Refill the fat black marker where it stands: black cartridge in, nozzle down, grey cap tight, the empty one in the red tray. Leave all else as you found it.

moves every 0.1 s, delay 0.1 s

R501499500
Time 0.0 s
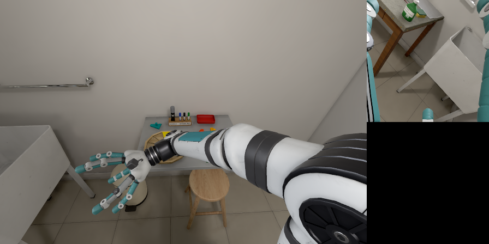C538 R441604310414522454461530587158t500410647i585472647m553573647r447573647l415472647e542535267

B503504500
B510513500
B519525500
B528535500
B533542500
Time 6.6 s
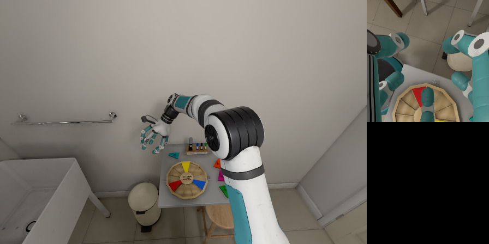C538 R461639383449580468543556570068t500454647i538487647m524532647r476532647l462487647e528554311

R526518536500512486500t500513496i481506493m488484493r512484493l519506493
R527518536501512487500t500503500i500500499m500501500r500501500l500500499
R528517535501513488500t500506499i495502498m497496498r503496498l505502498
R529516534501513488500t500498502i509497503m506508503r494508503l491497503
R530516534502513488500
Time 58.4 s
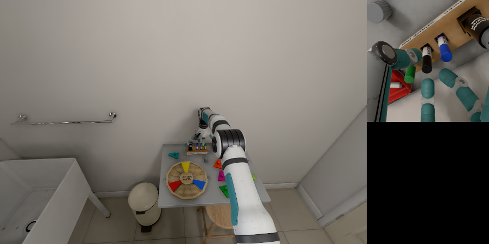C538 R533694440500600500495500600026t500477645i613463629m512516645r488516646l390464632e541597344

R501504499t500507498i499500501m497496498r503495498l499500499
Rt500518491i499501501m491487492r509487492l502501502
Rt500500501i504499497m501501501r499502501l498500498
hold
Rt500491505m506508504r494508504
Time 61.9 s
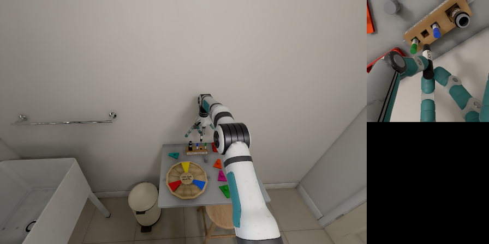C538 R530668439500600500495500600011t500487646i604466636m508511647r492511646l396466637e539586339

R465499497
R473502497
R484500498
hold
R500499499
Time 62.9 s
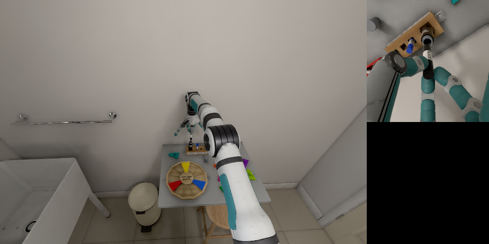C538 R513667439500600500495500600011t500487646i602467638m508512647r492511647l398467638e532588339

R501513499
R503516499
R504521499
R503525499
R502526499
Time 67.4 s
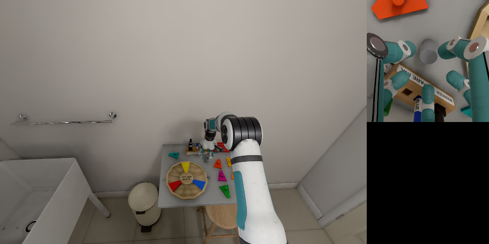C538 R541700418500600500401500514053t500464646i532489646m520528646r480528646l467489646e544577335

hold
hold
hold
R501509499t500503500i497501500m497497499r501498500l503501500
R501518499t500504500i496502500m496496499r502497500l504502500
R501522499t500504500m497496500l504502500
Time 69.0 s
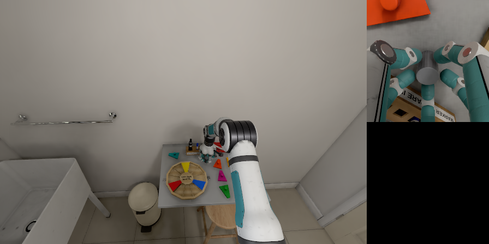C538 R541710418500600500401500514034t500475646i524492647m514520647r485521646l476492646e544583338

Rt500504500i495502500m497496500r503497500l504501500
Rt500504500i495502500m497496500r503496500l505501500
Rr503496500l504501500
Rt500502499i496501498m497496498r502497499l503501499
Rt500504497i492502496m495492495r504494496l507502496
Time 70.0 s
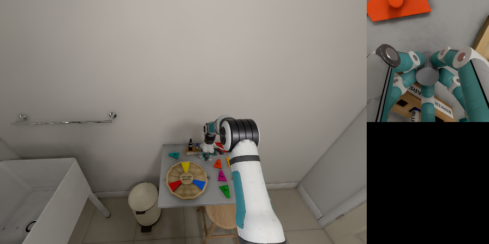C538 R541702417500600500400500509022t500480646i518494646m511515646r489515645l481494646e544578335

R501466500500483500500
R501466499500482500500
R501466499500483500500
R501466499500483500500
R500467500499482500500
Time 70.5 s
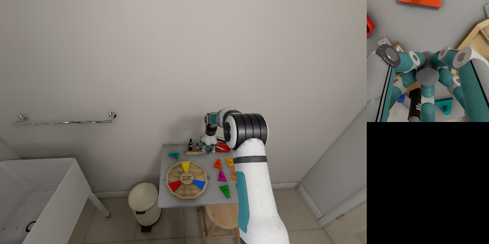C538 R541686418500600501402500480022t500480646i518494646m511515646r488515645l481494646e544571330

R498469501499482500500
R494474504500483501500
R490480507500483501500
R485488511500483500500
R481494515500483500500
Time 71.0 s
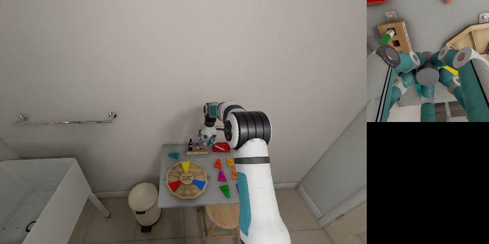C538 R536672421500600500416500445022t500480646i518494646m511515646r488515645l481494646e542568328

R478498517500482500500
R475501519501482500500
R475502520501483500500
R475502519500483500500t500505497i492502496r504497498
R476502518500484501500
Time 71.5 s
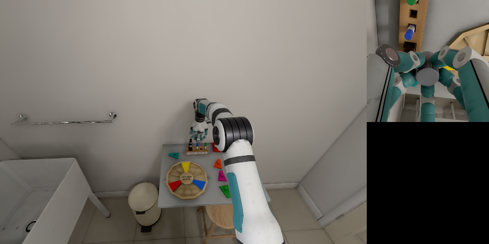C538 R522672432500600500439500421022t500480646i518494646m511515646r488516645l481494646e536579335

R478501517500485501500
R483500513501488500500
R488500509501492500500
R495499504501496500500
R500500500
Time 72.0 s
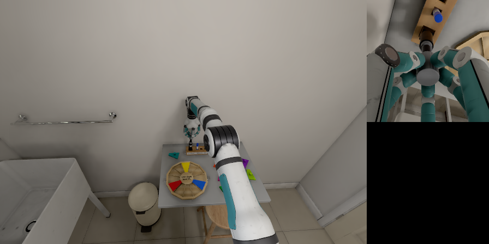C538 R514673439500600500455500410023t500480645i518494646m511515646r489516645l481494645e532590340

R501499499500500501500
hold
hold
R501506498
R501514498
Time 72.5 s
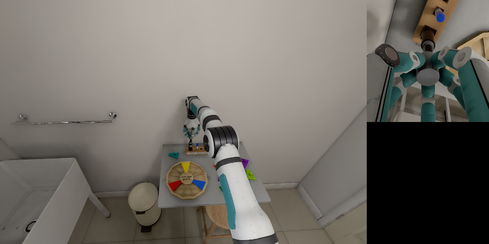C538 R514674439500600500456500410023t500480645i518494646m511515646r489516645l481494645e532591340

R501517499
R501516499t500505498m496492495r502496498l507501497
R501512498
R501509498500503500500
R501504499500522500500
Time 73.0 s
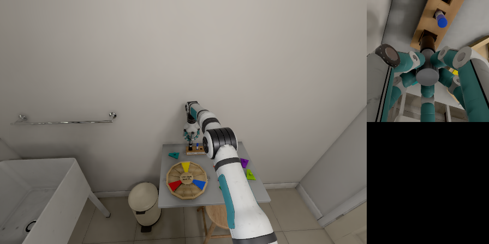C538 R514683439500600500454500411022t500480646i518494646m511515646r488515645l481493646e532594341

R501501499500542500500
R501500499500551500500
R501500499500552500500
R501500499500552500500
R501499499500552500500
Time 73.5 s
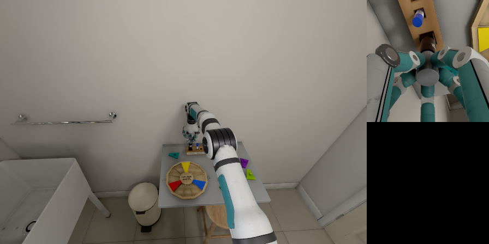C538 R514683439500600500402500481022t500480645i518494646m511515646r488516645l481493646e532594342

R501499499500552500500
R501500499500553500500
R501500498500553500500
R501499498500552500500
R501499499500552501500
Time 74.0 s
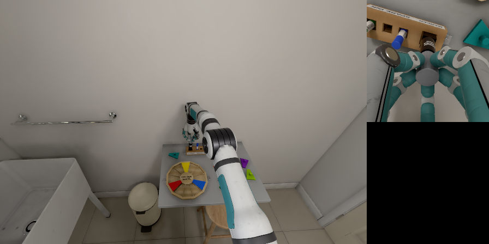C538 R514683439500600500424500565022t500480645i518494646m511515646r488516645l481493646e532594341

R501499499500552501500
R501499499500553500500
R501499499500553500500
R501499499500552500500
R501499499500552500500
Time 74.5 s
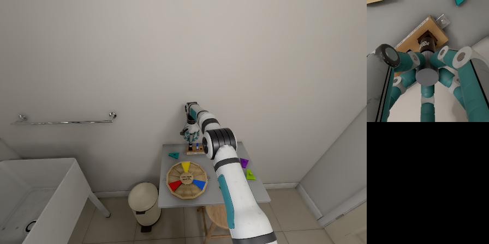C538 R514683439500600500523500597022t500480645i518494646m511515646r488516645l481493646e532594341

R501499499500552500500
R501499498500552501500
R501499498501552501500
R501499499500552500500
R501499499500549500500
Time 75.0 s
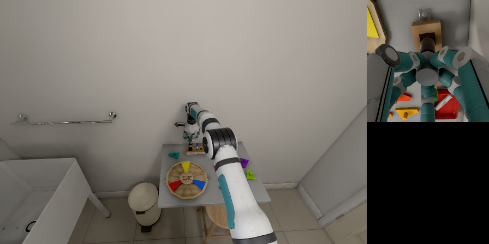C538 R513683439500600500594500535022t500480646i518494646m511515646r488516645l481493646e532594342

R501499499500531500500
hold
Ri493503496m496493496l508501496
hold
R501499499500500500500t500504498i495502497m497495497r502497498l506501497
R501499499500499500500t500501499i498501499m499498499r501499499l502500499
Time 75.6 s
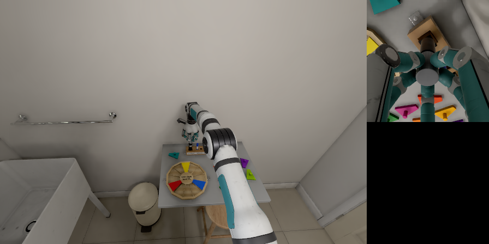C538 R514683439500600500600500508023t500480645i518494646m511515646r488516645l481493646e532594341

R501499499500498500500t500499500i500499500m501500500r500501500l499500500
R501499499500496500500r499501500
R501499498500492500500t500499500i501500500m500501500l499500500
R501499498500476500500t500499500i501500500m501501500r499501500l499500500
R501499499501458500500t500498500i501500500r499501500l498499500
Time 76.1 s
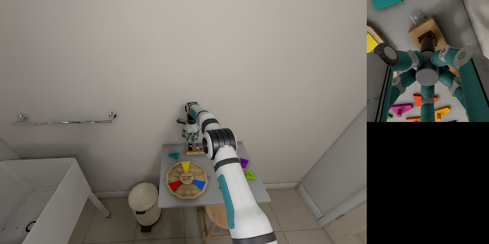C538 R514683439500600500596500527026t500478646i520493646m512517646r487517645l480493646e532594341

R501499499501450500500t500499500l499500500
R501498499500449500500i502499500m501502500
R501498499500448500500i502499500m501502500r500501500l499500500
R501499499500448500500t500499500i502499500m501502500r499501500
R501498499500449500500t500499501r499502501l499500501
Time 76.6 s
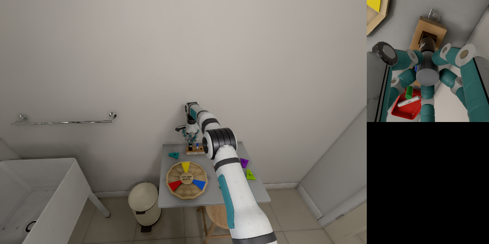C538 R514683439500600500532500595030t500477646i522493646m513518646r487518645l478493646e532594341

R501499499500449500500i501500500l499500501
R501499498500448500500t500499501
R501499498500448500500m501501500
R501498499500449500500
R501498499500449500500
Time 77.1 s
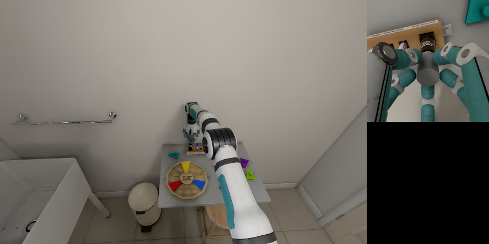C538 R514683439500600500447500585032t500476647i523492646m514519646r486519646l477493647e532594341

R501499499500448500500
R501499498500448500500
R501499498500449500500
R501498499500449500500
R501498499500448500500
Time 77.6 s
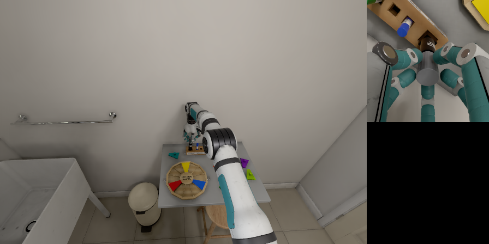C538 R514683439500600500400500494033t500476647i523493646m515520646r486519646l477493647e532594341

R501499499500448500500
R501499499501449500500
R501498499501449500500
R501498498500452500500
R501499498500470500500
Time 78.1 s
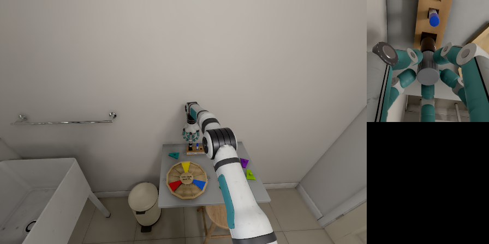C538 R514683439500600500448500415033t500476647i523493646m515520646r486519646l477493647e532594341

hold
hold
R501499499500500501500
hold
R501499499500500500500
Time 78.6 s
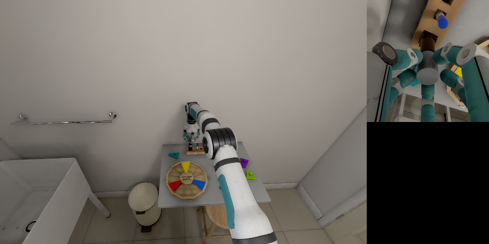C538 R514683439500600500456500410033t500476647i523493646m515520646r486519646l477493647e532594341

Rt500502500i499500501m499500501r501499501l502501500
Rt500505500i496501501m498497501r502497501l505502500
Rt500506500i496502500m497496500r503496500l505502500
Rt500506500i494502500m497495500r504495500l506502500
Rt500506500i494502500m496495500r504495500l506502500
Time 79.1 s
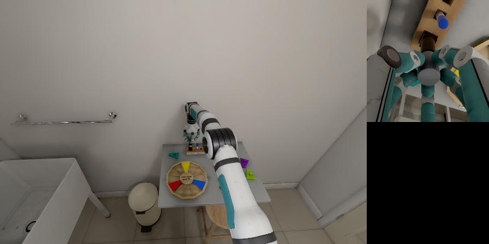C538 R514683439500600500456500410025t500481647i520494647m513518647r488517647l481494647e532594341

Rt500503498i496501498m498497498r502497498l504501498
Rt500505496i492503495m495493495r505493495l508502495
Rt500507495i490503493m494491493r507491493l510503493
R501498499500504500500r506492494
R501498499500522500500i491503495m495493495r506492495l509502495
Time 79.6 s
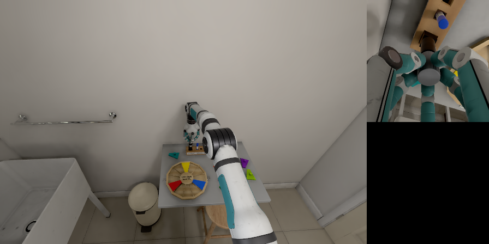C538 R514683439500600500454500411022t500482646i518494646m512516646r489515646l483495646e532594341

R501498499500542500500
R501499498500551500500m494493496r505493496
R501499498500552500500
R501499499500552500500
R501499499500552500500
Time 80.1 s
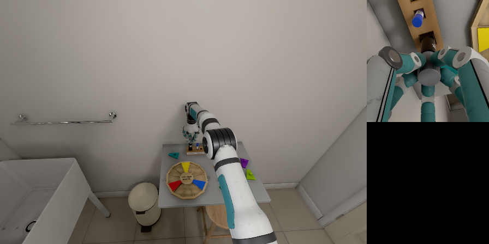C538 R514683439500600500402500481022t500482646i518494646m512516646r489516646l483495646e532594341

R501499499500552500500
R501499499500552500500
R501499499500553500500
R501499498500553500500
R501499498500552501500
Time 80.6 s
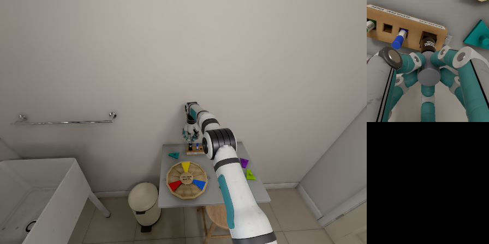C538 R514683439500600500431500572022t500482646i518494646m512516646r489516646l483495646e532594341

R501499499501552501500
R501498499500552500500
R501498499500552500500
R501499499500553500500
R501499499500553500500i491505495r505492496l509500496
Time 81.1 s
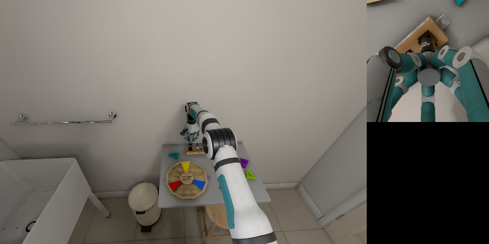C538 R514683439500600500513500599022t500482646i518494646m512516646r489516646l483495646e532594341

R501499499500552500500
R501499498500552500500
R501498498500552500500
R501498499500552500500
R501499499501549500500
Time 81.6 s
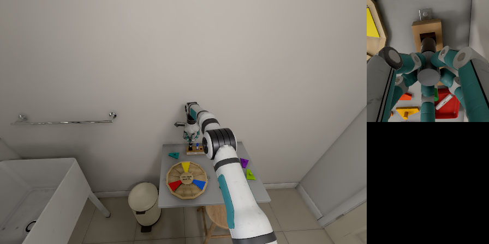C538 R514683439500600500590500544023t500482646i519494646m512516646r489516647l483494646e532594341

R501499499501531500500
hold
hold
Ri491503495l508502496
Rt500505498i493502497m496494497r505494497l506502497
R501498499500499501500t500502499i498501499m499498499r502498499l502500499
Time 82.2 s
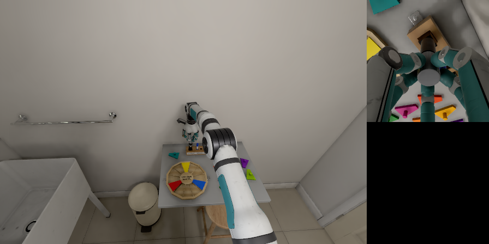C538 R514683439500600500600500508023t500482646i519494646m512517646r488516647l483495646e532594341

R501498499500498501500t500499500i501500500m500501500r499500500l500499500
R501499499500496500500m500501500r499500500l500499500
R501499498500492500500t500499500i501500500m500501500r499501500l499500500
R501499498500476500500m501501500l499500500
R502498499500458500500t500497499i503499499m502502499r499503499l497499499
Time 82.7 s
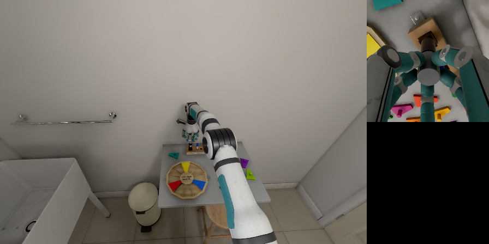C538 R513683439500600500598500520026t500480647i520494647m513518647r487517647l481494647e532594341

R501499499500450500500m502502499r498503499
R501499499500449500500t500497500i502499500m501501500
R501499499500448500500l498499500
R501499499500448500500
R501499498500449500500t500499500
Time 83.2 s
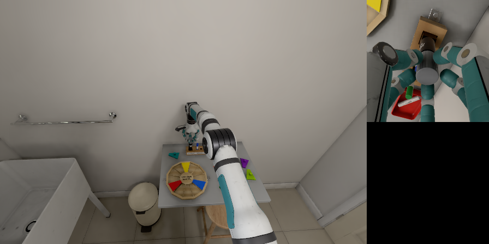C538 R514683439500600500541500591032t500477646i523493646m514520646r485520646l478493646e532595342

R501498498500449501500
R501498499500448501500
R501499499501448500500
R501499499501449500500
R501498499500449500500
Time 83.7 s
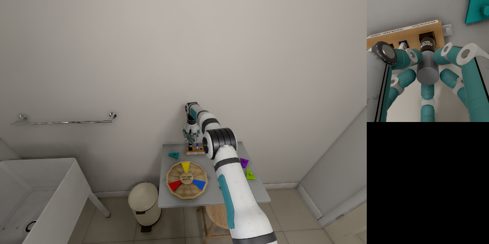C538 R514683439500600500439500579033t500476646i523493647m514520646r485520646l477492646e532594341

R501499499500448500500
R501499498500448500500
R501499498500449500500
R501499499500449500500
R501499499500448500500
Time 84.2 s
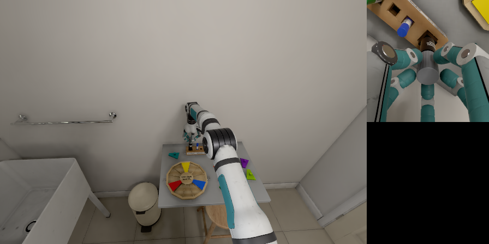C538 R514683439500600500400500504033t500476646i523493647m514520646r485520646l477492646e532594341

R501499499501448500500
R501498499501449500500
R501498498500449500500
R501499498500452500500
R501499499500470500500
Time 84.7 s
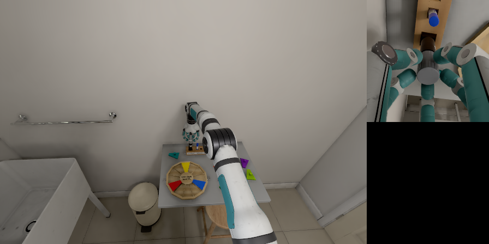C538 R514683439500600500441500419033t500476646i523493647m514520646r485520646l477492646e532594341

hold
hold
hold
Rt500503500i497501500m498497500r502498500l502501500
Rt500504500i495501500m497496500r503497500l503501500
Rt500504500i495501500m497496500r503497500l504501500
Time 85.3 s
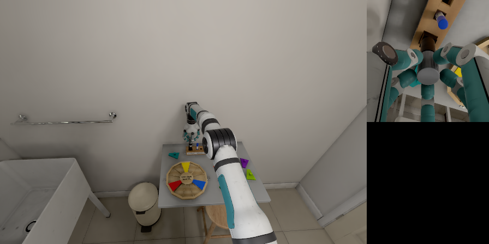C538 R514683439500600500456500410030t500477646i522493647m513519647r486519646l478493646e532594341

Rt500504500i495502500m497496500r503496500l504501500
Rt500504500i495502500m499498500r503496500l504501500
Rt500501500i498501499r500499500l500501500
Rt500503498i494502496m496495496r503496497l505502497
Rt500506496i490503494m493491494r506492494l509503495
R501500499500511500500m494491495
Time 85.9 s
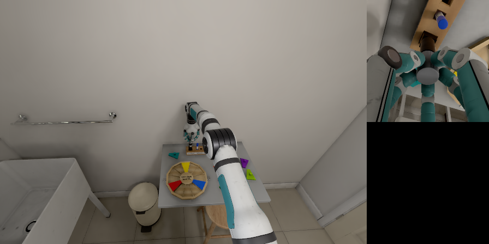C538 R514683439500600500455500410023t500481647i518494647m511516647r488516646l481494646e532594341

R501499499500532500500m495492496r505493496
R501499498500547500500
R501499498500552500500
R501499499500553500500
R501499499500553500500
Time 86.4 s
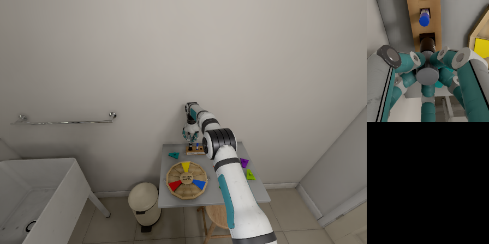C538 R514683439500600500412500453022t500481646i517494646m511515646r489516646l481494646e532594341

R501499499501552500500
R501499499501552500500
R501499499500552500500
R501499499500552501500
R501499499500553501500
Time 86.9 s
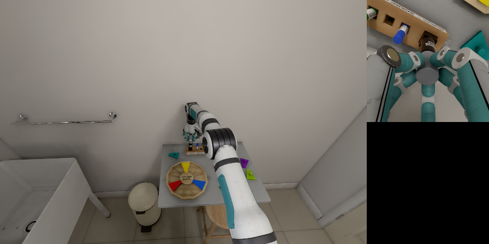C538 R514683439500600500418500557022t500481646i517494646m511515646r489516646l481494646e532594341

R501499498500553500500r503493497l509501496
R501499499500552500500
R501499499500552500500
R501499499500552500500
R501499498500552500500
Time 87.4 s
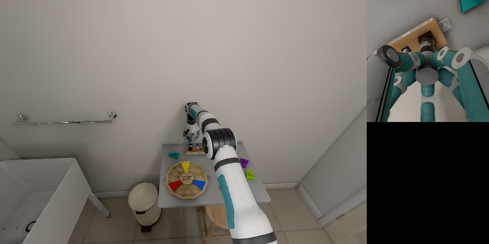C538 R514683439500600500503500600022t500481646i517494646m511515646r488516646l481493646e532594341

R501499498500553500500
R501499499500553501500
R501499499500552501500
R501499499500552500500
R501499498500552500500
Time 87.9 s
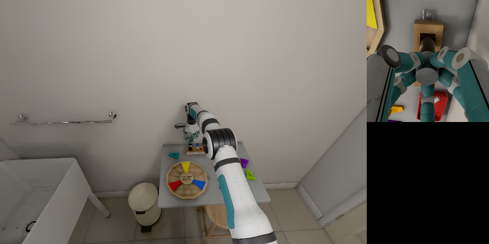C538 R514683439500600500580500560022t500481646i517494646m511515646r488516646l481493646e532594341

R501499498500540500500
R501499499500520500500
hold
hold
hold
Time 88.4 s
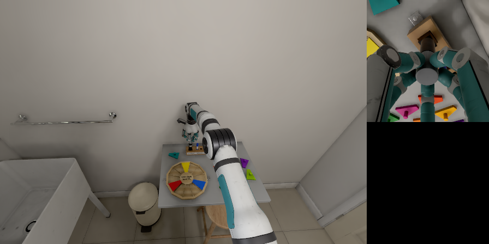C538 R514684439500600500600500507022t500481646i517494646m511515646r488516646l481493646e532595342

R501499498500498500500t500503499i496501498m497497498r502497498l505501498
R501499498500497500500t500499500i499500500m500499500r501500500l501500500
R501499499500496500500i501500500m501500500r500501500l499500500
R501499499500492500500m501500500r499501500
R501500499500476500500t500499500i501500500m501501500l499500500
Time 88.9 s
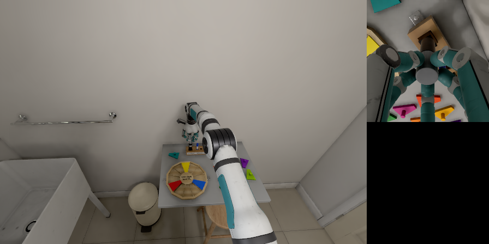C538 R514683439500600500599500511025t500479646i519494647m511516647r488516647l480493647e532595342

R501499499500458500500r499501500l499500500
R501499499500450501500t500497500i503498500m502502500r499502500l497499500
R501498498500449501500t500498500r499502500
R501499498501449500500i502499500l499500500
R501499499501448500500i502500500m501502500
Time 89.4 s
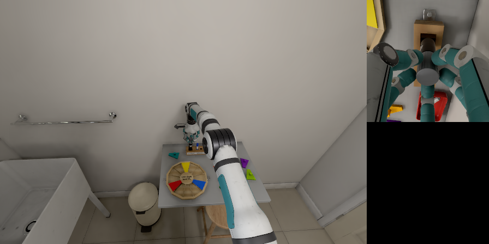C538 R514684439500600500559500581030t500477646i521493647m513518647r486518646l478492647e532594341

R501498499500448500500t500499500l499500500
R501499499500449500500l499500500
R501499499500449500500r500501500
R501499499500448500500
R501498499500448500500
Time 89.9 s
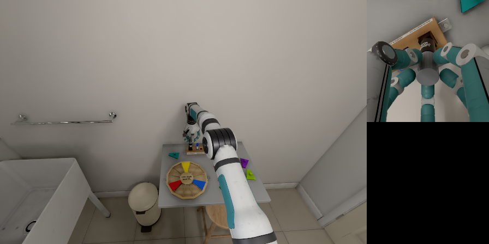C538 R514684439500600500465500594032t500476646i523493647m514520647r486519646l477492647e532594341

R501499499500449500500
R501499499500449500500
R501499498500448500500
R501498498500448500500
R501498499500449500500
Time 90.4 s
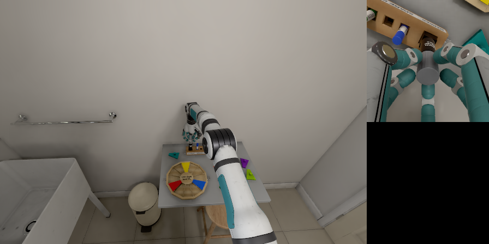C538 R514684439500600500403500523033t500476646i523493647m514520647r486520647l477492647e532594341

R501499499501449500500
R501499499501448500500
R501498498500448500500
R501499499500449500500
R501499499500452500500
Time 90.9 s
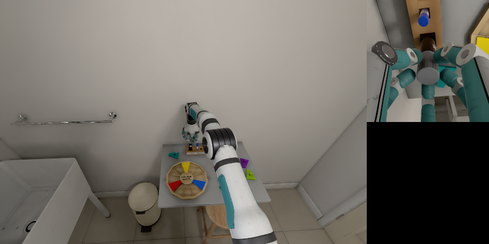C538 R514683439500600500421500439033t500476646i523493647m514520647r486520647l477492647e532594341

R501499499500470500500
hold
hold
hold
Rt500503500i496501500m498497500r502497500l503501500
Rt500505500i495502500m497495500r502496500l505502500
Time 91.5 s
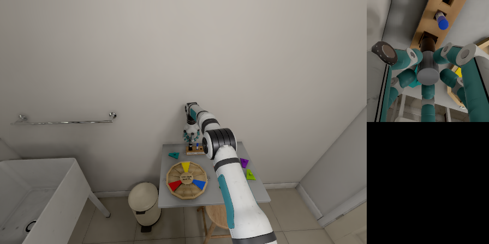C538 R514684439500600500456500410032t500476646i523493647m514520647r486520647l477492647e532594341

Ri495502500m497495500r503496500
Rt500505500i494502500m496495500r503496500l505502500
Rt500501500i499500499m499499499r502498500l503501500
Rt500503498i494502496m496495496r503496497l505502497
Rt500506496i490503494m493491494r506492494l509503494
